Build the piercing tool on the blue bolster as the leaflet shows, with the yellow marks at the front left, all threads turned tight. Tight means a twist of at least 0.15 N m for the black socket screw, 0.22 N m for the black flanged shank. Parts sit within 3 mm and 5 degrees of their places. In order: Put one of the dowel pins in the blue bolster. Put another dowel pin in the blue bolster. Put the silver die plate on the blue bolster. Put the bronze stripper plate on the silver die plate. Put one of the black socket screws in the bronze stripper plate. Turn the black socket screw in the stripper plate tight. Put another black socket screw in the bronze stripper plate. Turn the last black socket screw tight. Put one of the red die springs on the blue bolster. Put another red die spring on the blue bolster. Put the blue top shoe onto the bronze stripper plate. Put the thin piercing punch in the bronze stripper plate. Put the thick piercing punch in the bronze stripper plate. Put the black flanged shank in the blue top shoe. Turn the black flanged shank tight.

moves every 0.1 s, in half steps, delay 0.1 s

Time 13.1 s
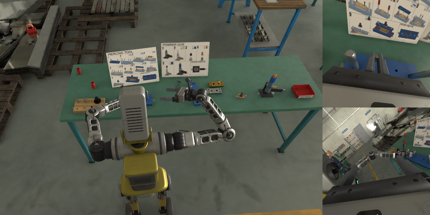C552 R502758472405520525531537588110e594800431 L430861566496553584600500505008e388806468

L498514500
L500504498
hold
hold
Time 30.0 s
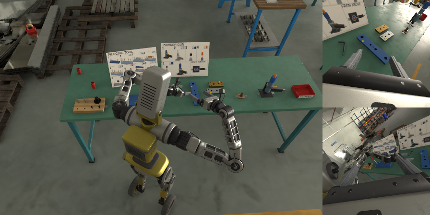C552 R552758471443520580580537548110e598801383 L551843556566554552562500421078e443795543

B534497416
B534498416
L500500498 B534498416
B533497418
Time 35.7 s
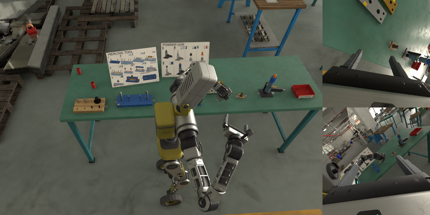C552 R597758424527520594587537467110e554800333 L623853545534584543580450534078e561811579

L484512541482466502500
L484512543482466502500
L486512543482468502500
L486512541482468502500
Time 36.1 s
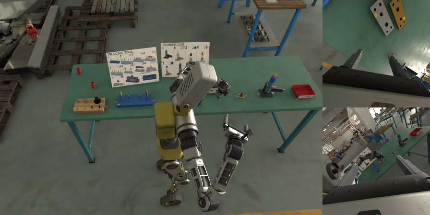C552 R597758424527520594587537467110e554800333 L620856554523589539569457559078e555810582

L486514541482466502500
L488514541482466500500
L488512541482468500500
L488514541482468502500
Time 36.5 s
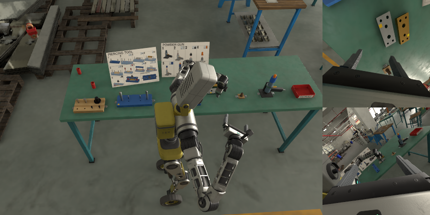C552 R597758424527520594587537467110e554800333 L617858563513594530551468579078e549808585

L490512541482466502500
L490514539482468502500
L490514541482468500500
L490514541482468500500
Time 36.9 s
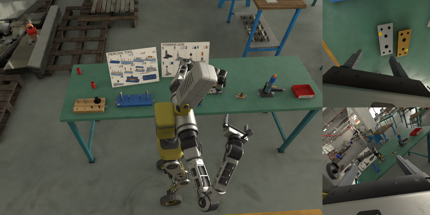C552 R597758424527520594587537467110e554800333 L615861572505598519530481593078e544806586

L490512541482466502500
L493510535484470502500
L495512532486474501500e492490503
L496522526490480501500
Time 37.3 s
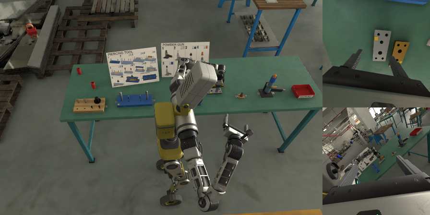C552 R597758424527520594587537467110e554800333 L613864580501600506507494600078e541805587

L496532518494486501500
L497534508496492502500
L500526504
L500514500
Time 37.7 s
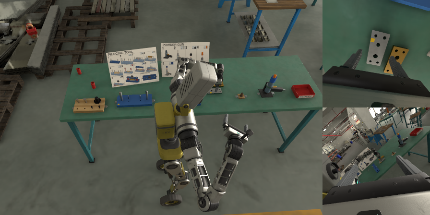C552 R597758424527520594587537467110e554800333 L612870584500600500495500600078e541805587

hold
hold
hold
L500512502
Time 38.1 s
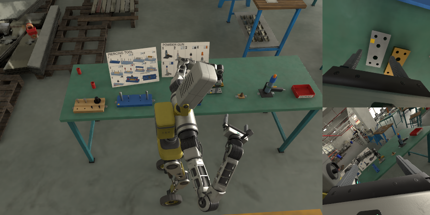C552 R597758424527520594587537467110e554800333 L612872584500600500495500600078e541806587

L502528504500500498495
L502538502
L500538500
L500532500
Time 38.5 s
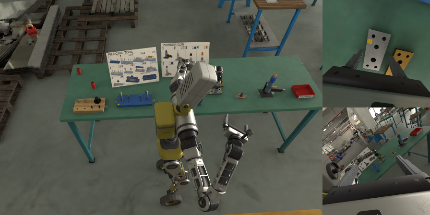C552 R597758424527520594587537467110e554800333 L612878585500600500495500600073e541808587

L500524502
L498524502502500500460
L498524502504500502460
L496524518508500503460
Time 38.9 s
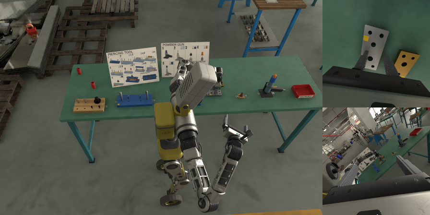C552 R597758423527520594587537467110e554800333 L613879583501600497496503600035e542809586

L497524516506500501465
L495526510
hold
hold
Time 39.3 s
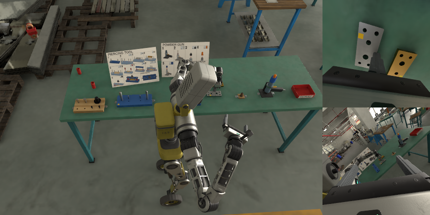C552 R597758423527520594587537467110e554800333 L613879584501600499495501600000e542809586

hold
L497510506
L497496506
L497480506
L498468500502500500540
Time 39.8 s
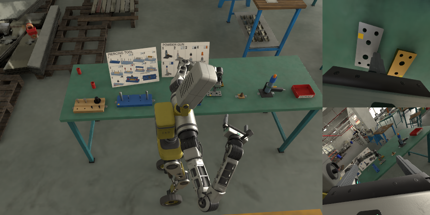C552 R597758424527520594587537467110e554800333 L612878585500600499495501600000e542808587

L496468484502504500540
L495476471500508500540
L493488465500506500540
L491496467500502500540
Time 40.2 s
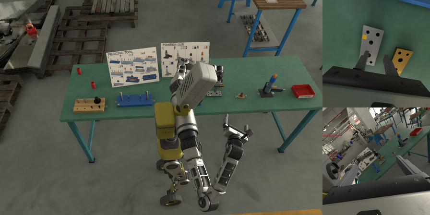C552 R597758424527520594587537467110e554800333 L611872582500600500498500600043e540806587

L494500479500500500511
hold
hold
hold
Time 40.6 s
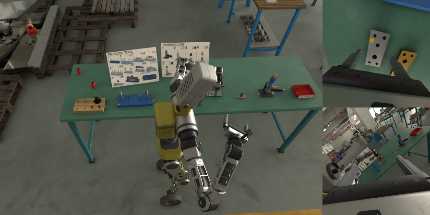C552 R597758424527520594587537467110e554800333 L610872577500600500499500600083e539806588

L500514498
L500530498500500500489
L500540500
L500540500
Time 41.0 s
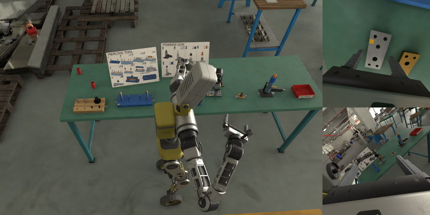C552 R597758424527520594587537467110e554800333 L610876577500600500499500600072e540807587

L500532500498500500500
L500522500
L500510500
hold
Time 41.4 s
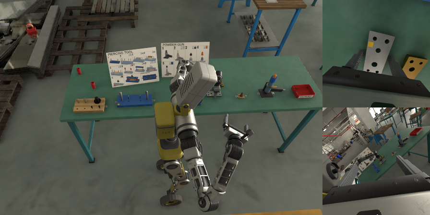C552 R597758424527520594587537467110e554800333 L610882577500600499499501600072e541809586

hold
L500500500500500500460
L500500500500500500460
L500500500500500500460
L500500500502500500490
